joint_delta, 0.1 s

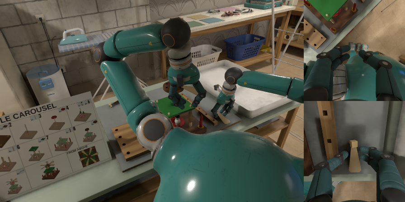R joints 121 30 -77 80 -92 79 -64, 546 96 34, 13 16 -98, 78 -63 0, 30, tips 0 -24 146, 12 23 147, -12 23 147. L joints 154 84 -45 137 -30 102 18, 213 170 302, 19 -10 -98, 6 -99 12, 21, tips 0 19 145, 12 -18 146, -12 -19 147. Torso joints 346. Base. Camera -310 34 671, 74 38 -55, 40 -91 -8

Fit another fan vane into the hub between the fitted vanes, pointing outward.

R500500500500500500501494t500505500i500495500m500495500 L500500500500500500500501t500500500i500500500m500499500 B500500500
